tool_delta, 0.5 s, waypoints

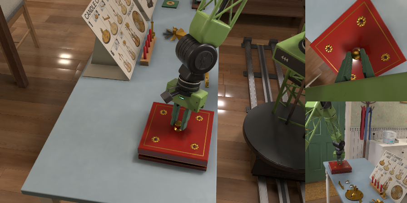R 73 711 633, -16 96 -22, -81 0 59, 23. Base. Camera 1574, 0 69 72, 100 1 0

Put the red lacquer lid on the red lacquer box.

R496500512500500500477 B500500500
